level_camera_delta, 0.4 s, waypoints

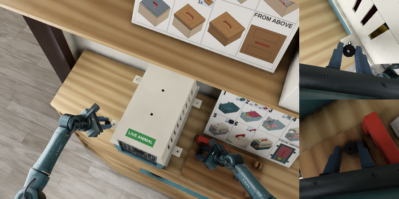R 235 1360 340, -49 79 37, 61 1 79, 34. L -187 1217 435, 57 78 27, 43 0 -90, 25. Base. Camera 2248, 0 91 41, 100 0 0

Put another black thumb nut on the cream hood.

R500501501500500500482 L500501500500500500491 B500500500
